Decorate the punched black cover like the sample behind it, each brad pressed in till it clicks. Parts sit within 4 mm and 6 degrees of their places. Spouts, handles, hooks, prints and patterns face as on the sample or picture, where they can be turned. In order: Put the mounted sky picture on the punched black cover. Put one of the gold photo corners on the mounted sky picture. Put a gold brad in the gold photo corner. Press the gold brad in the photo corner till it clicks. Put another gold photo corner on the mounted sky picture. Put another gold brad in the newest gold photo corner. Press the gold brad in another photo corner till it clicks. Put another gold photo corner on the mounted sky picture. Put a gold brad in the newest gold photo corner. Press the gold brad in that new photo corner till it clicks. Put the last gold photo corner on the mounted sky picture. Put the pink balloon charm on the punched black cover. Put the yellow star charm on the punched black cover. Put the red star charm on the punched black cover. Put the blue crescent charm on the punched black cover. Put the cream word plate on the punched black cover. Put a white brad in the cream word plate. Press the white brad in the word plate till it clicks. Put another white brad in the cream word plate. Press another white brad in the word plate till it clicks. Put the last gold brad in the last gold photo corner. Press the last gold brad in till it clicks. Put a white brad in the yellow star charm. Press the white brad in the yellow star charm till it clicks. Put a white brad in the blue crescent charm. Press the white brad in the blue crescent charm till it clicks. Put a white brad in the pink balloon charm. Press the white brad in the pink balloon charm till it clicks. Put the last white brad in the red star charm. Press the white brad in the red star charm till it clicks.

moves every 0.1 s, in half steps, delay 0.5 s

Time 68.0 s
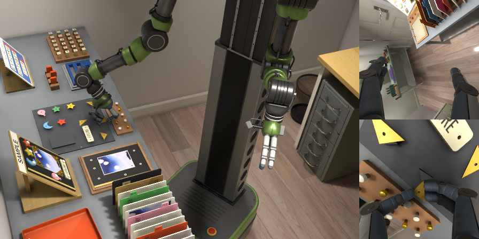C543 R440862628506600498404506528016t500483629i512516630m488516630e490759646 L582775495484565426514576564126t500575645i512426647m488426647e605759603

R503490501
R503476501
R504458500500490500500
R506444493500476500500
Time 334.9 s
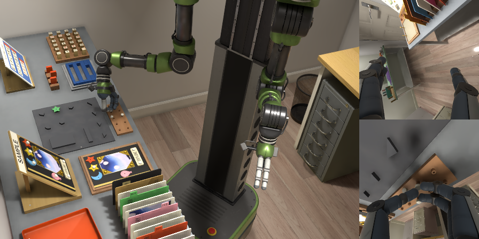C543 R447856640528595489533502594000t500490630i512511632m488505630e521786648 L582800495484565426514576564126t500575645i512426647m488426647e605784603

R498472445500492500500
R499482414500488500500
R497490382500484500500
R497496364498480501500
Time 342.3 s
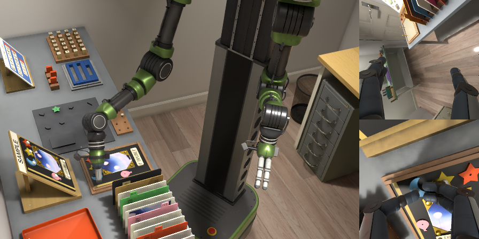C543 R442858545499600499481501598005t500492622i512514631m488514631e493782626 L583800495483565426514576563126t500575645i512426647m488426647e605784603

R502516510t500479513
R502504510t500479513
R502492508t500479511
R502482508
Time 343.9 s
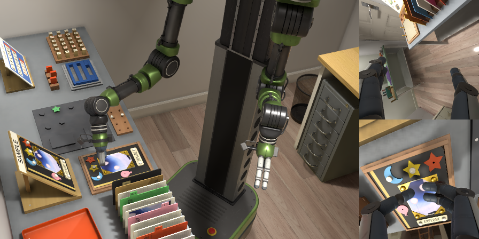C543 R445851563504600500483501599013t500484630i512514631m488514631e502786639 L582800495483565426514576564126t500575645i512426647m488426647e605784603

R531500658503506483500
R530500656503506483500
R531502654502506486500
R529508639502506486500
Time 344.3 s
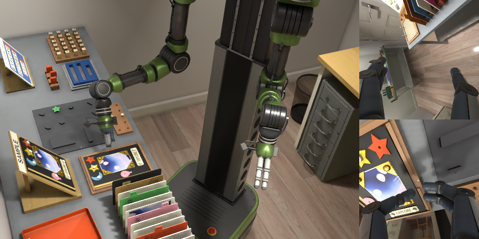C543 R450851588513599500487501599012t500485630i512514631m488514631e514787650 L582800495484565426514576564126t500575645i512426647m488426647e605784603

R524518615
R516528581503502492500
R511536546
R505532520
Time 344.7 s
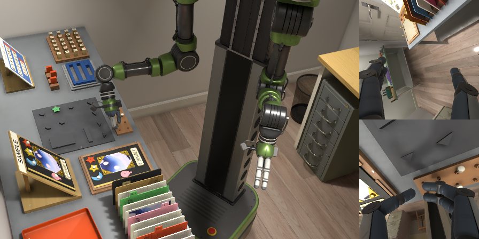C543 R455851613523597500491502600012t500485630i512514631m488514631e524786652 L582800495483565426514576564126t500575645i512426647m488426647e605784603

hold
hold
hold
hold
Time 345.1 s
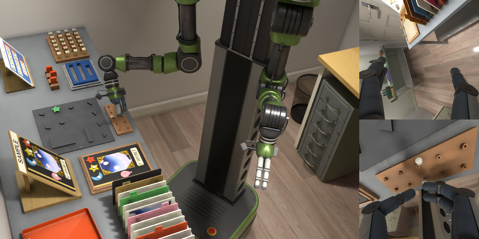C543 R460853633529596499494503600012t500485630i512514631m488514631e527786649 L582800495483565426514576564126t500575645i512426647m488426647e605784603

hold
hold
hold
hold
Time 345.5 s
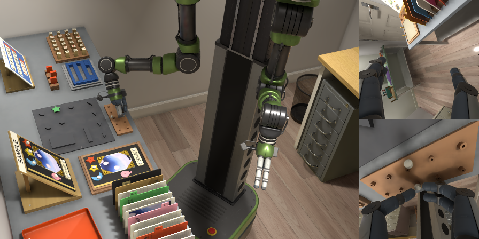C543 R460857635530595500494502600012t500485630i512514631m488514631e527786649 L582800495484565426514576564126t500575645i512426647m488426647e605784603

R501500502
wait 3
R498500501t500504500i500496500m500496500
R497500499t500505500i500495500m500495500
Rt500505500i500495500m500495500
Rt500501500i500495500m500495500
Rt500499500i500499500m500495500
Rt500501499i500499499m500500499
Rt500504498i500498498m500499499
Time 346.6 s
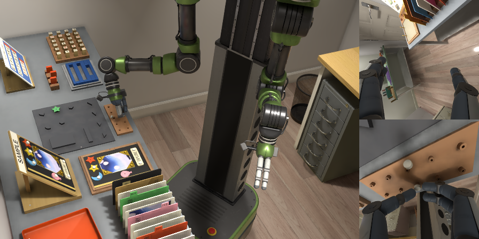C543 R460857635530595500494502600009t500487630i512513631m488513631e526786649 L582800495484565426514576564126t500575645i512426647m488426647e605784603

Rt500505498i500497498m500500499
R501498502m500499499
R501494502
R501494502i500495498
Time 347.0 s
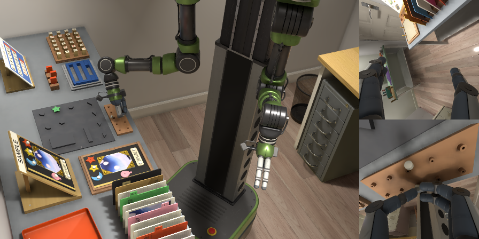C543 R460857635530595500494502600003t500488630i512510631m488507631e526786649 L582800495484565426514576564126t500575645i512426647m488426647e605784603

R501492502
Ri500495497
hold
hold
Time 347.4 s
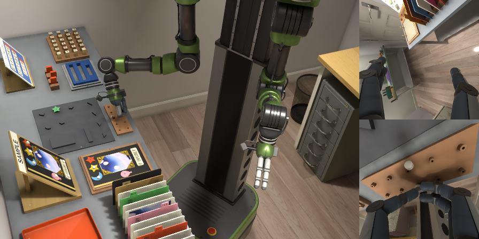C543 R460857635530595500494502600001t500490629i512511631m488507630e526786649 L582800495484565426514576564126t500575645i512426647m488426647e605784603

hold
R500494500
R500490500
R501484502
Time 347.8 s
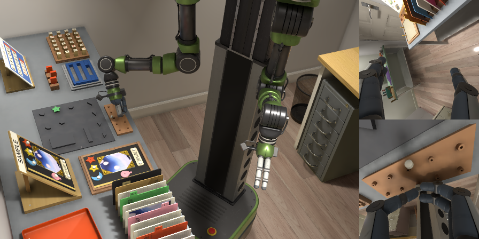C543 R460856635530595500494502600001t500490629i512510632m488507629e526786649 L582800495484565426514576564126t500575645i512426647m488426647e605784603

R502478499
R503470492
R504468476
R507474446
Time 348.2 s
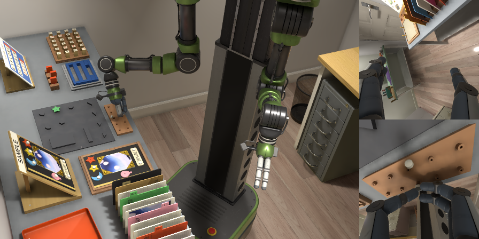C543 R460856635530595500494502600001t500490629i512510632m488507629e526786649 L582800495484565426514576564126t500575645i512426647m488426647e605784603

R511484411
R514492380
R516496362
R517498350
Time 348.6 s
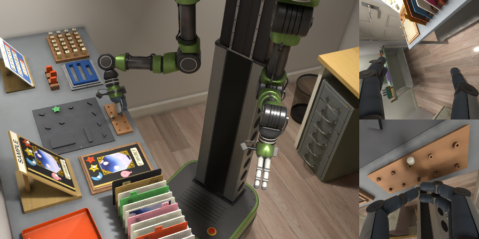C543 R460852634530595500494502600001t500490629i512510632m488507629e527786649 L582800495484565426514576564126t500575645i512426647m488426647e605784603

R517498346497502499500
R519498345
R519498345
R519498345
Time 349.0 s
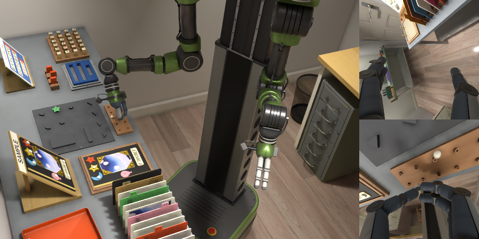C543 R461849620530595501494501600001t500490629i512510631m488507629e528785651 L582800495484565426514576564126t500575645i512426647m488426647e605784603

R519498345
R517498346
R518498347
R515502360
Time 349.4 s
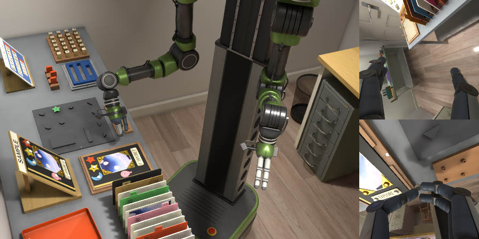C543 R464849595530595501494501600001t500490629i512510631m488507629e522786654 L582800495484565426514576564126t500575645i512426647m488426647e605784603

R515506378
R511516415
R507524450
R503520479
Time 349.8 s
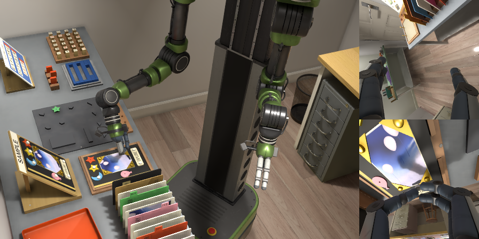C543 R467849570530595501494501600001t500490629i512510631m488507629e512787648 L582800495484565426514576564126t500575645i512426647m488426647e605784603

R501512493
hold
hold
hold
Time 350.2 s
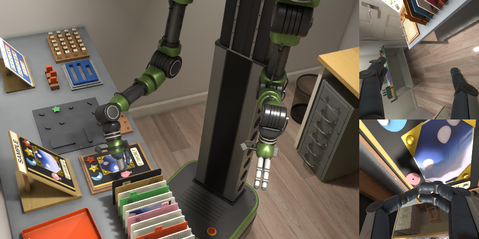C543 R469851552531595501494501600001t500490629i512510631m488507629e504785637 L582800495484565426514576564126t500575645i512426647m488426647e605784603

hold
Rt500502499i500494496
hold
hold
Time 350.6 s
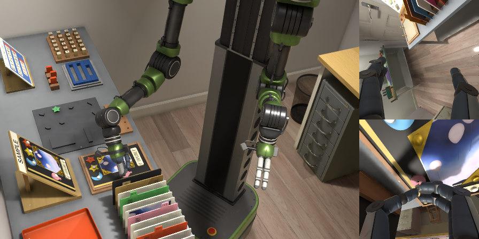C543 R469853550530595500495502600001t500490629i512510631m488507629e502785635 L582800495484565426514576564126t500575645i512426647m488426647e605784603

R501502502
R501504502
R501506502
R503506501
R505508502
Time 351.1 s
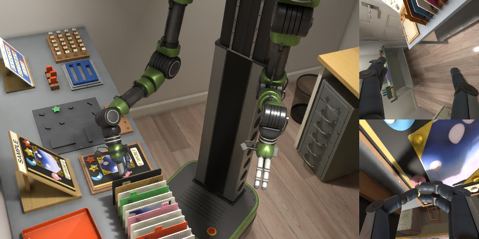C543 R469853550530595500495502600001t500490630i512510631m488507629e502785635 L582800495484565426514576564126t500575645i512426647m488426647e605784603

R505508502
R505508502
R503506501
R500504500
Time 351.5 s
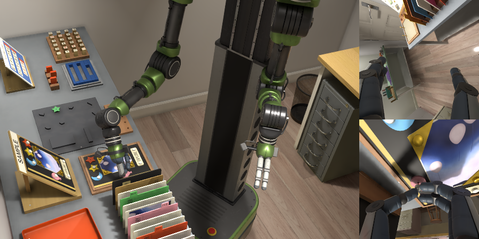C543 R469854550530595500495502600001t500490630i512510631m488507629e502785635 L582800495484565426514576564126t500575645i512426647m488426647e605784603

R500504500
hold
hold
hold
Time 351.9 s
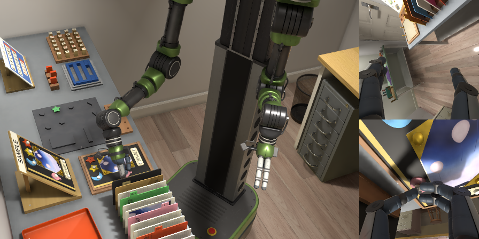C543 R470855550530595500495502600001t500490630i512510631m488507629e502785635 L582800495484565426514576564126t500575645i512426647m488426647e605784603

R501498502i500496498
Rt500501500i500499500
Rt500499500i500501500m500501500
Rt500497500i500502500m500503500
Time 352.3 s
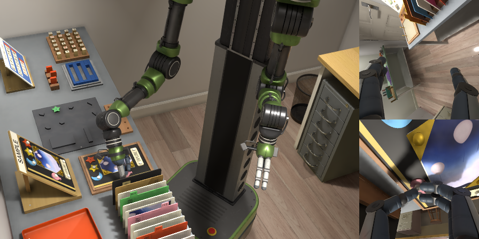C543 R469856550530595500495502600001t500490630i512510631m488507629e502785635 L582800495484565426514576564126t500575645i512426647m488426647e605784603

Rt500496500i500504500m500504500
Rt500496500m500506501
hold
hold
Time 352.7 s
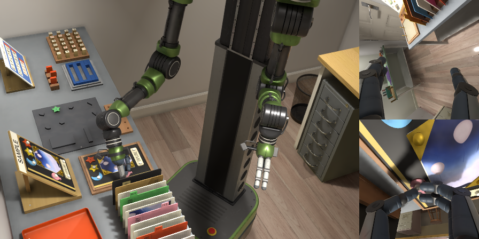C543 R469856550530595500495502600001t500490630i512510631m488507629e502785635 L582800495484565426514576564126t500575645i512426647m488426647e605784603

R501498502501500502500
R501494502500500509500
R503492501500500518500
R503488505500500529500
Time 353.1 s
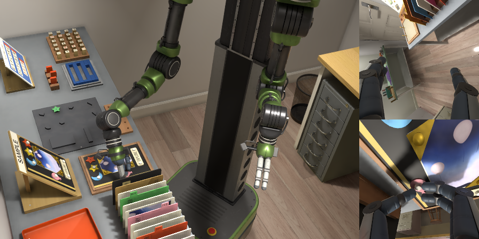C543 R469856550530595500495502600009t500486630i512513631m488511630e502785635 L582800495484565426514576564126t500575645i512426647m488426647e605784603

R502488510499500536500
R497492517499500540500
R494496520500500538500
R493502519499500527500
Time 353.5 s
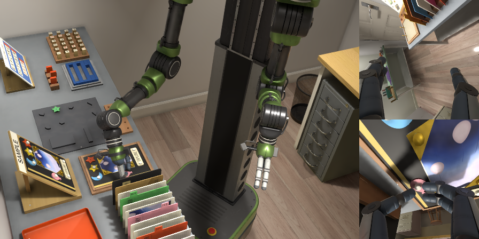C543 R469856550528596500495502600011t500485630i512514631m488513630e502785635 L582800495484565426514576564126t500575645i512426647m488426647e605784603

R496508511
R497514504
R500520500
R502526499m500501500
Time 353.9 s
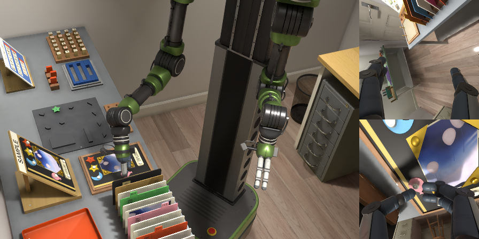C543 R469855551509600500494501600011t500485630i512514631m488513630e507786640 L582800495484565426514576564126t500575645i512426647m488426647e605784603

R503532501
R502534504t500497503
R503536505t500494505
Rt500492507
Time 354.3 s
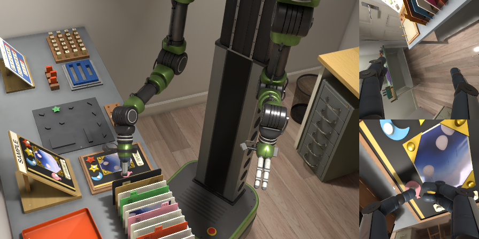C543 R468856553500600500494500600010t500486629i512514631m488513630e510786644 L582800495484565426514576564126t500575645i512426647m488426647e605784603

Rt500490509
Rt500488511
Rt500487512
Rt500485513
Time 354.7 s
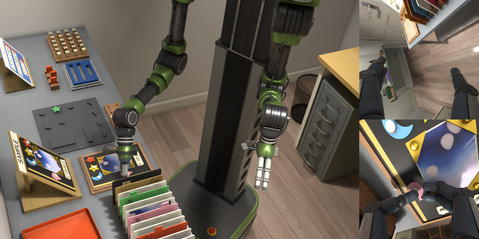C543 R468857551500600498495502600006t500491624i512514631m488514630e509786643 L583800495483565426514576564126t500575645i512426647m488426647e605784603

Rt500483514
Rt500482515
Rt500481515
R502526510
R502516510t500480513
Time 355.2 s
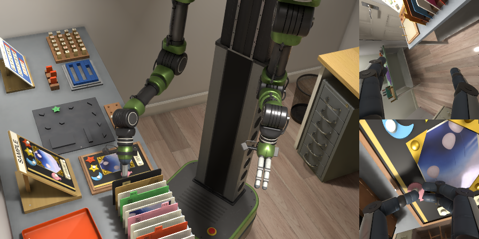C543 R468858551500600498494502600006t500491623i512514631m488514630e509786643 L583800495483565426514576563126t500575645i512426647m488426647e605784603

R501504511
R501492511t500480511
R502484508t500481510
R502478504
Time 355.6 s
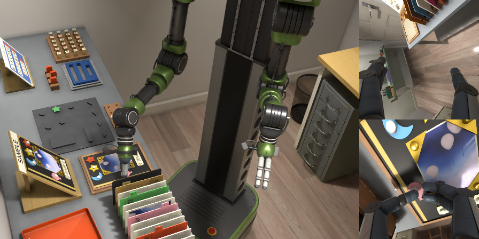C543 R468857551499600498495502600006t500490625i512514631m488514630e509786643 L583800495483565426514576563126t500575645i512426647m488426647e605784603

R503478501t500489504
Rt500508495
R501490502t500514492
hold
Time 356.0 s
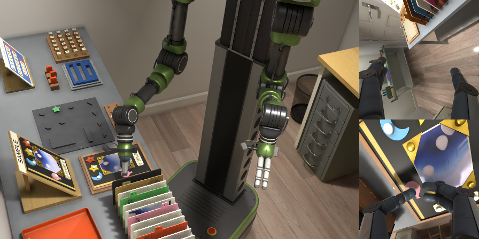C543 R468855553500600499495501600013t500483632i512514631m488514630e510787644 L582800495483565426514576563126t500575645i512426647m488426647e605784603

Rt500507496
hold
hold
hold
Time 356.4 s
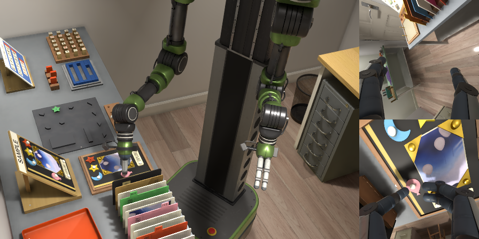C543 R468852553500600500494500600022t500475635i512514631m488514630e510787645 L582800495484565426514576564126t500575645i512426647m488426647e605784603

L501496502
Re500490500 L501490502e500490500
R501500502e499478498 L501478502e500478500
Re497466495 L501468502e500466500
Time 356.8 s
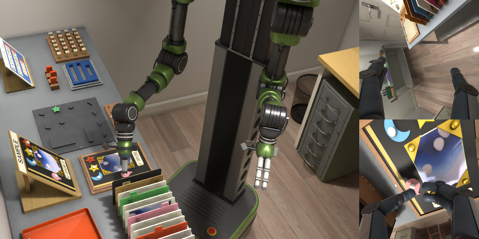C543 R468852553500600500494500600012t500485630i512514631m488514630e510786644 L582800495484565426514576564126t500575645i512426647m488426647e605784603

Re497460493 L501462502e500460500
Re497458493 L501460502e500458500
Re497460495 L501462502e500462500
R501498502e497468495 L502470504e500468500
L502480504e500480500
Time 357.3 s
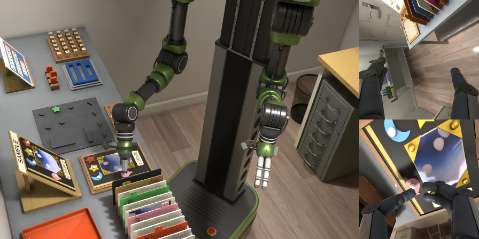C543 R468852553500600500494500600012t500485630i512514631m488514630e510785644 L582799495484565426514576564126t500575645i512426647m488426647e605783602

hold
L501496502
hold
hold
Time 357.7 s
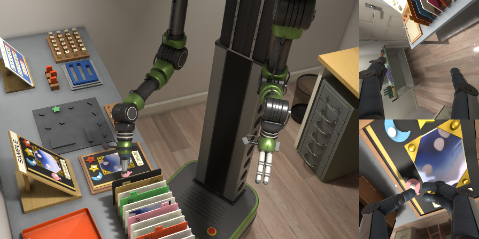C543 R468852553500600500494500600012t500485630i512514631m488514630e509779643 L582792495484565426514576564126t500575645i512426647m488426647e605777603

R501488506t500499500i500501500m500501501
R500480513501496502500
R495478527500484504500m500501500
R490484540498468505500
R485490558497448508500
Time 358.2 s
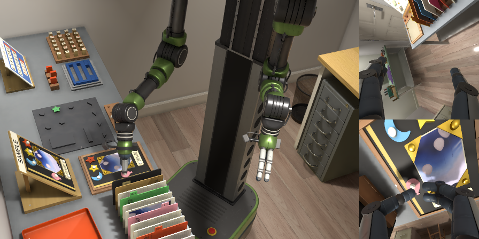C543 R468852553500600500494500600012t500485630i512514631m488514630e509776643 L582790495484565426514576564126t500575645i512426647m488426647e605774603

R482494569496432511500
R481496576494418512500
R481498576493412512500
R482498573492408511500
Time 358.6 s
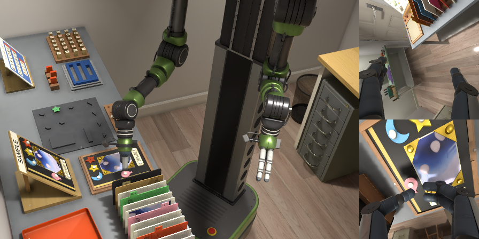C543 R467850555499600500490500599014t500484630i512515631m488515631e510776644 L582790495484565426514576564126t500575645i512426647m488426647e605774603

R481500571490406511500
R482498569488406508500
R483500566488406508500
R482498564487406506500
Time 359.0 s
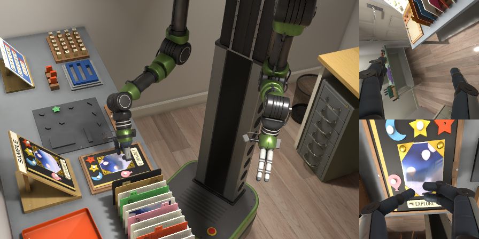C543 R464849566494600497454500589014t500484630i512515631m488515630e513777649 L582790495483565426514576564126t500575645i512426647m488426647e605774603

R482498564486406507500
R484496561479410512500
R485494558473414522500
R489490556468418531500
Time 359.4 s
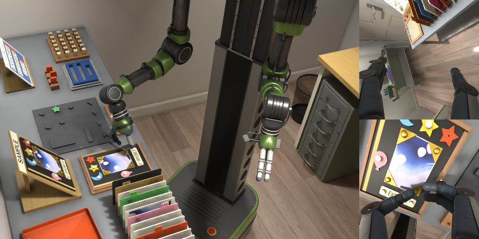C543 R461849577492599487416501554014t500484630i512515631m488515630e514777650 L582790495483565426514576564126t500575645i512426647m488426647e605774603

R489488556469420537500
R488488554476418538500
R486492555484416536500
R485492556496412533500
